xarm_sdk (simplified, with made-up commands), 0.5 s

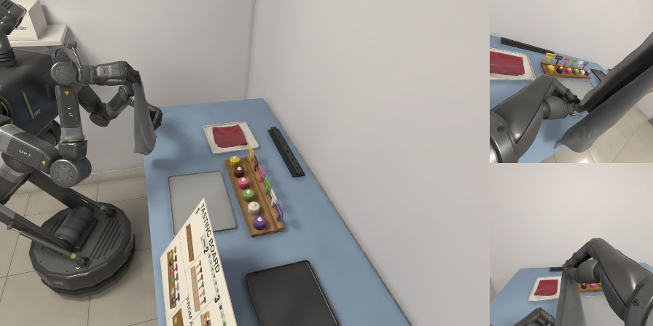R 462 14 1251, 36 70 -61, 87 -2 49, 0, tips 16 45 124, 25 49 125, 6 48 126, -10 43 56, -22 42 51. L 470 69 998, 22 -88 -42, -97 -23 -2, 0, tips 17 -47 124, 27 -53 126, 5 -40 121, -10 -43 56, -22 -42 51. Base. Camera 923 -958 1770, -4 75 -66, 99 12 7
right.set_servo_cartesian([462.3, 14.5, 1250.9, 141.6, -38.6, 114.7])
right.set_gripper_position(0)
right.move_thumb(15.7, 44.8, 124.0)
right.move_index(24.9, 48.5, 125.2)
right.move_middle(5.6, 47.6, 125.6)
right.move_ring(-10.2, 43.1, 55.9)
right.move_little(-21.9, 41.6, 50.7)
left.set_servo_cartesian([470.1, 68.8, 998.1, -176.7, -65.2, -79.6])
left.set_gripper_position(0)
left.move_thumb(17.3, -47.2, 124.0)
left.move_index(26.8, -52.5, 126.4)
left.move_middle(5.4, -40.2, 121.4)
left.move_ring(-9.8, -43.3, 55.7)
left.move_little(-22.0, -41.9, 50.9)
base.move(0.0, 0.0, 0.0)

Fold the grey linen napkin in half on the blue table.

right.set_servo_cartesian([450.8, 30.5, 1264.9, 137.1, -40.0, 116.5])
right.set_gripper_position(5)
right.move_thumb(20.3, 78.3, 105.0)
right.move_index(17.5, 31.2, 116.7)
right.move_middle(4.3, 30.8, 114.2)
right.move_ring(-10.3, 43.1, 55.5)
right.move_little(-21.5, 41.6, 50.7)
left.set_servo_cartesian([471.3, 114.4, 1023.9, -165.6, -60.8, -92.7])
left.set_gripper_position(3)
left.move_thumb(19.5, -80.0, 105.3)
left.move_index(17.8, -30.1, 116.7)
left.move_middle(3.4, -30.8, 115.0)
left.move_ring(-10.3, -43.0, 55.6)
left.move_little(-21.7, -41.9, 50.9)
base.move(0.2, -0.1, 0.0)
